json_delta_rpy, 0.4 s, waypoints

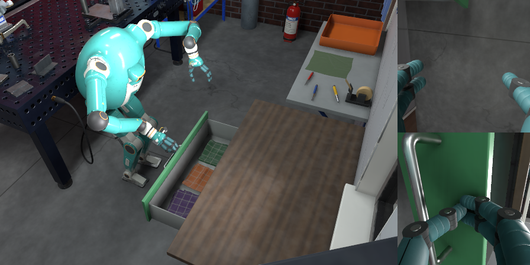R 522 -283 724, 84 -1 -54, 54 0 84, 0, tips 0 -5 144, 12 3 146, -12 3 146. L 465 194 861, 31 -7 -95, -95 -1 -31, 99, tips 0 58 146, 12 -58 147, -12 -57 147. Base. Camera 1196 -1342 2078, -32 64 -70, 91 41 -4

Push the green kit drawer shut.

{"right": {"position": {"x": 36.7, "y": -0.6, "z": 0.7}, "rotation": {"roll": 0.0, "pitch": 0.0, "yaw": 0.1}, "thumb": {"thumb_x": 0.0, "thumb_y": 1.1, "thumb_z": 0.1}, "index": {"index_x": 0.0, "index_y": 1.1, "index_z": 0.1}, "middle": {"middle_x": 0.0, "middle_y": 0.6, "middle_z": 0.3}}, "left": {"position": {"x": 0.1, "y": 0.0, "z": -0.2}, "grip": 0.79, "thumb": {"thumb_x": 0.0, "thumb_y": -0.2, "thumb_z": -0.1}, "index": {"index_x": 0.0, "index_y": -0.4, "index_z": -0.1}, "middle": {"middle_x": 0.0, "middle_y": -0.4, "middle_z": -0.1}}}
